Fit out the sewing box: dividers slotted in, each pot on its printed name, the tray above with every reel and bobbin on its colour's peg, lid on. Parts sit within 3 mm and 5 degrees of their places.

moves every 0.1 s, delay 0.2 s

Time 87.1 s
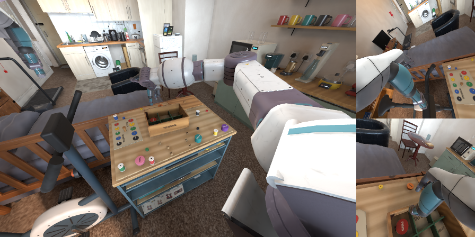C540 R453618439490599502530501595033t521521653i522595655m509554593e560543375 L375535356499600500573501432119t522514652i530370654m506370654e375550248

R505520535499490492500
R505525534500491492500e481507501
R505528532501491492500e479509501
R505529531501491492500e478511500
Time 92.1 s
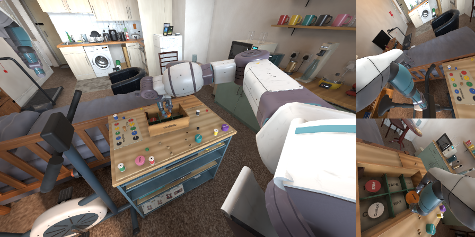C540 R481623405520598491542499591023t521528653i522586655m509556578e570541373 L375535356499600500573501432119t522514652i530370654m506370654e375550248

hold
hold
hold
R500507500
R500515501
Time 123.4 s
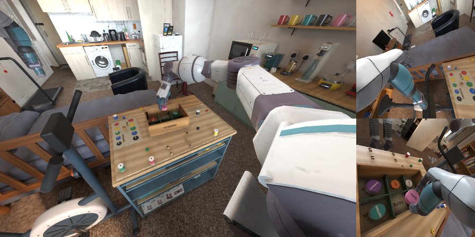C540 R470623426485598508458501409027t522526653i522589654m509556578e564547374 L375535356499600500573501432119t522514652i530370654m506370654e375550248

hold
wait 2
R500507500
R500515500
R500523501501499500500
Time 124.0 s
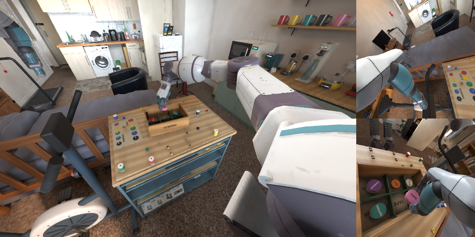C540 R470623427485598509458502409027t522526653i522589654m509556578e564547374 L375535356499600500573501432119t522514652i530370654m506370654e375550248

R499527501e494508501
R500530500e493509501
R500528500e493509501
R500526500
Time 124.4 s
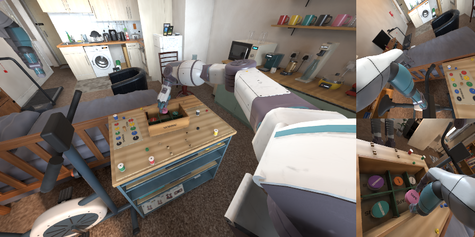C540 R470632427485598509459502409027t522526653i522589654m509556578e562550374 L375535356499600500573501432119t522514652i530370654m506370654e375550248

R500523500
R500516500
R500512500
R500508500
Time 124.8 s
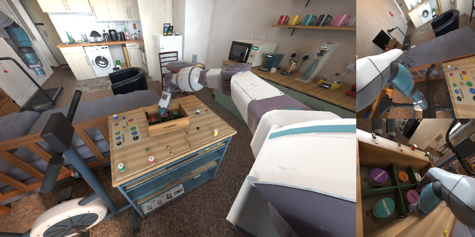C540 R470643427485598509459502409027t522526653i522589654m509556578e560554374 L375535356499600500573501432119t522514652i530370654m506370654e375550248

R500507499
R500505500
R500502500
hold
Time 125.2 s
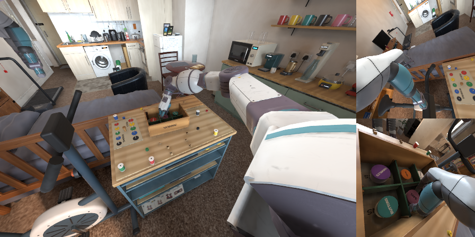C540 R470648427485598510459502409027t522526653i522589654m509556578e559557374 L375535356499600500573501432119t522514652i530370654m506370654e375550248

hold
hold
hold
R499500499
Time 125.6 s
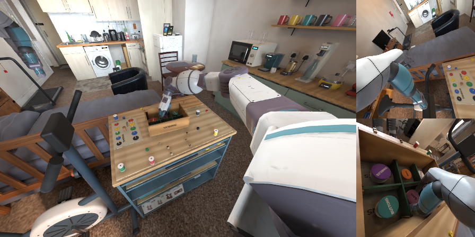C540 R470648427485598510459503409027t522526653i522589654m509556578e559557374 L375535356499600500573501432119t522514652i530370654m506370654e375550248

hold
Rt500508499i501492499
Rt500503500i500497500
Rt500499500i500501500
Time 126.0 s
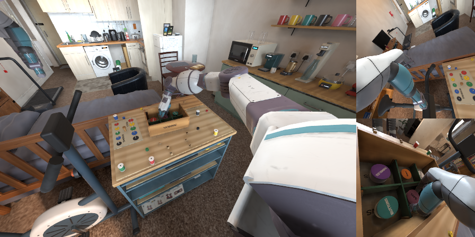C540 R470648427485598510459503409027t522526653i522589654m509556578e559557374 L375535356499600500573501432119t522514652i530370654m506370654e375550248

hold
hold
hold
hold
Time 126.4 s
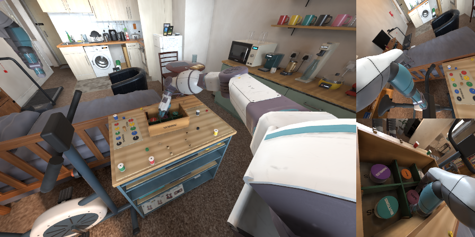C540 R470648427485598510459502409030t521524653i522591654m509556578e559557374 L375535356499600500573501432119t522514652i530370654m506370654e375550248

Rt501499500i500502500
Rt500499500
Rt500499500
Ri499502500
Rt500498500
Ri499503500
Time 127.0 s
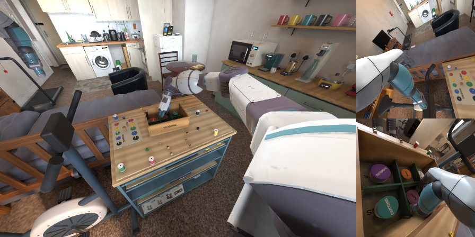C540 R470648427485598510459502409030t522523653i522591654m509556578e559557374 L375535356499600500573501432119t522514652i530370654m506370654e375550248

hold
R500495500
R500487500
R500475500i499503500
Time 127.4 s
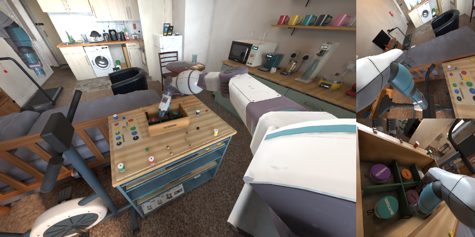C540 R470648427485598510459503409030t521523653i522591654m509556578e559557374 L375535356499600500573501432119t522514652i530370654m506370654e375550248

R500465501e506483501
R501464502499503499500i500499500
R502470503498506498500
R503478505497509497500m500499502
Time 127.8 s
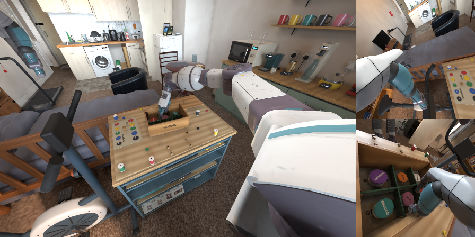C540 R470639427485598510459503409032t522523653i521594654m509556578e561553374 L375535356499600500573501432119t522514652i530370654m506370654e375550248

R502480506497512497500m500498508
R503480506497513496500m500498509
R504480506497513496500i500501500m500498509e505489499
R503480506497513497500m500500507e505489499
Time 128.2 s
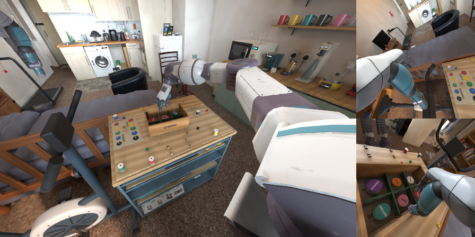C540 R471627428490599508447502415032t522522653i522593654m509555581e564548374 L375535356499600500573501432119t522514652i530370654m506370654e375550248

R503480507497513498500e506491499
R504481507496513497500m500501503
R504480507496513497500
R503482506497511498500
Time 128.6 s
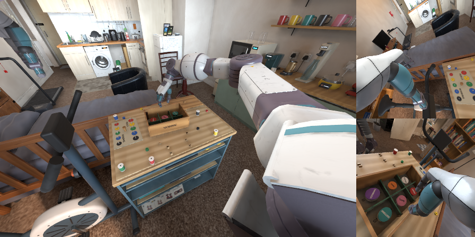C540 R473619431496600505432501427032t522522653i522594654m509554591e566544374 L375535356499600500573501432119t522514652i530370654m506370654e375550249

R503487504498508499500
R502492503499505499500
R501495502499503499500
R500498501499502500500
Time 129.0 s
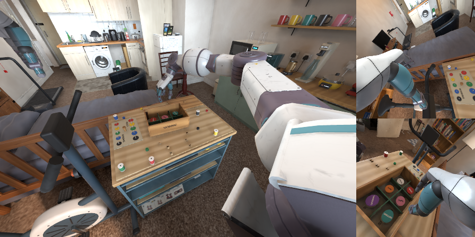C540 R474611433500600501421500439032t522522653i522594654m509554592e568542373 L375535356499600500573501432119t522514652i530370654m506370654e375550248

hold
hold
hold
hold
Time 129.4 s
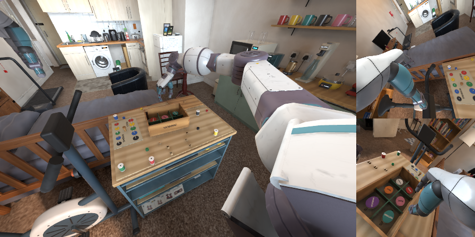C540 R475610434501600499419500442032t522522653i522594654m509554592e569542373 L375535356499600500573501432119t522514652i530370654m506370654e375550248

hold
Ri500502501m500500502
Rt499492502i502511502m499501514
Rt499480502i505519502m498515539
Rt500472500i507525500m499550556
Rt501477498i508521498m501566546
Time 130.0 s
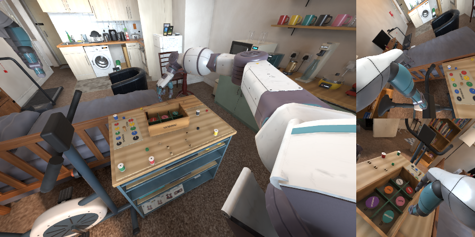C540 R475610434500600500419500442040t521517654i522601656m508554601e569542373 L375535356499600500573501432119t522514652i530370654m506370654e375550248

Rt501483497i508514498m502554522
Ri505509498m502529503
Rm501515500
hold
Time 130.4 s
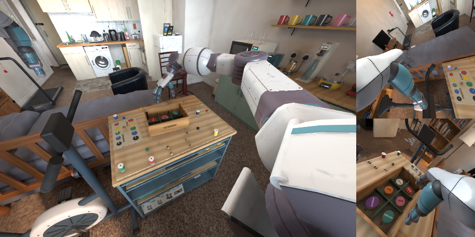C540 R475610434500600500419500442114t522489653i532626655m509619655e569542373 L375535356499600500573501432119t522514652i530370654m506370654e375550248

Rm500505500
R500494500
R500485500
R497484489e508492498
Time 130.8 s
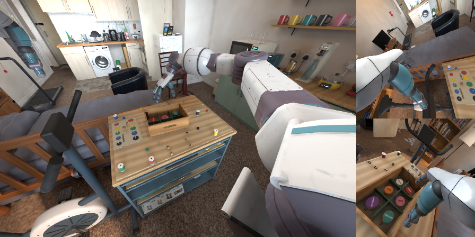C540 R475610434501600500419500442119t522487652i533630654m509630655e569542373 L375535356499600500573501432119t522514652i530370654m506370654e375550248

R491494470e515493497
R486504457t500503501i500497501m500497500e520496495
R485511452t500506501i500493501m500493500
R485515451t500509501i500490501m500490500
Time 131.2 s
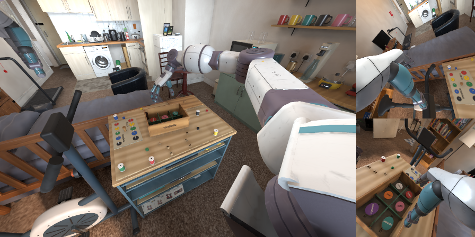C540 R472606426501600500419501442119t522487652i533629654m509630655e572539372 L375535356499600500573501432119t522514652i530370654m506370654e375550248

R485517450t499511501i500490500m500489500
R485517450t499511500i500490499m500489500e513502496
R485517450t499511500i500490500m500489500e509500497
R484516450t500510500i500490500m500489500
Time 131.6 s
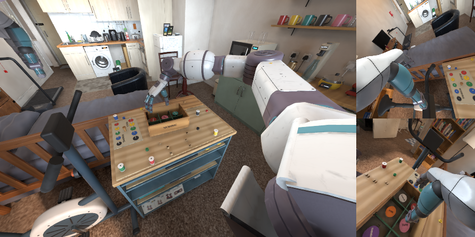C540 R466612404501600500419501442100t522498654i533617655m509618655e580541370 L375535356499600500573501432119t522514652i530370654m506370654e375550248

R484516450500501500500t500510500i500490500m500489500
R485518450t500510500i500489500m500489500
R485517450499500501500t500509500i500489500m500489500e497502501
R485520452t500509500i500489500m500489500e494501502
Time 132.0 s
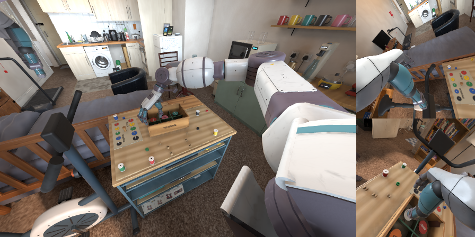C540 R459620383502600501418502442074t521510654i533604655m509605655e582541370 L375535356499600500573501432119t522514652i530370654m506370654e375550248

R486525455t500509500i500489500m500489500e491504503
R489533463t500509500i500489500m500489500e488507504
R492538475t500509500i500489500m500489500
R495534487t500510500i500494500m500494500
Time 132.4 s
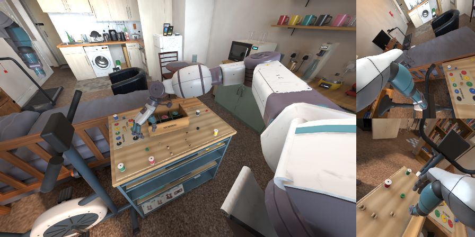C540 R453629363501600500418501442049t521521654i533590655m509591655e579542370 L375535356499600500573501432119t522514652i530370654m506370654e375550249

R498524495500501501500t500510500i500495500m500495500
R500513499t500503499i500497499m500497499
R501506499i500498500m500498500
R500502499t500502500m500499500
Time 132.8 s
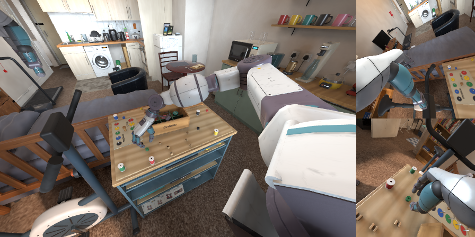C540 R451641358501600500418501443029t521533654i533582655m509582655e575546371 L375534356499600500573501432119t522514652i530370654m506370654e375550248

R500502500t500503500i500499500m500499500
Rt501508499i500497499m500497499
Rt500501500i501500500m500500499
Rm500501500
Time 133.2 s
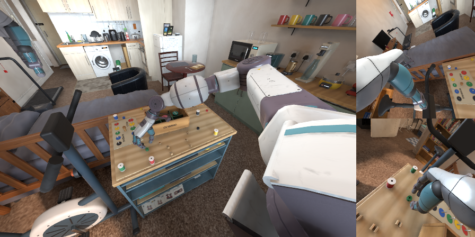C540 R451643358501600500418501443025t521535653i533580655m509580654e575547372 L375534356499600500573501432119t522514652i530370654m506370654e375550248

Rt500498501
Ri500501500
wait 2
R500505497
R500510494
R501514493
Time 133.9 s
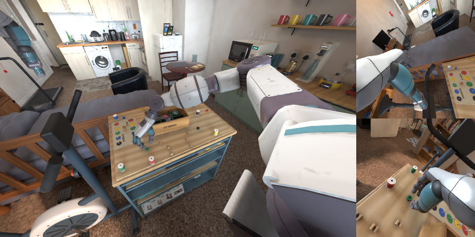C540 R451643358501600500418501443025t522535653i534580655m509580654e575547372 L375534356499600500573501432119t522514652i530370654m506370654e375550248

R501516495499499500500
R500515498e494503501
R500511500500500500500
R499505500
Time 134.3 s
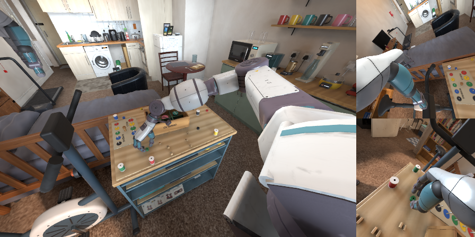C540 R452648355501600500418500443025t522535653i534580655m509580654e574549372 L375534356499600500573501432119t522514652i530370654m506370654e375550249

hold
hold
hold
hold
